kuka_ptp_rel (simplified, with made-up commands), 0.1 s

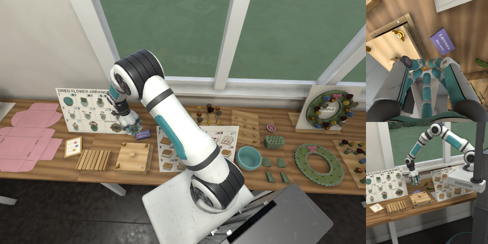R joints -14 48 92 -1 50 122, 576 130 144, -18 -5 -98, -30 -95 11, 23, tips 0 -20 147, 18 -6 147, 11 16 146, -12 16 146, -18 -6 147. Torso joints 807. Base. Camera 6 151 942, 49 -30 -82, -52 -86 0

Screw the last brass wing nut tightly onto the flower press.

PTP_REL {A1 2.27, A2 -1.01, A3 0.10, A4 -1.02, A5 2.48, A6 -8.36}
GRIP(23.4)
